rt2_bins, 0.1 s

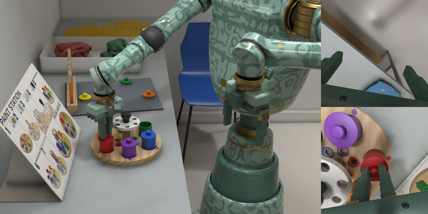R 575 -85 85, 0 -1 -100, 97 23 0, 16. L 408 370 272, 1 0 -100, 0 100 0, 110. Base. Camera 1136 1109 843, -49 -75 -45, -84 54 1

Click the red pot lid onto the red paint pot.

0 128 128 132 128 128 128 236 128 128 128 128 128 128 0 128 128 128
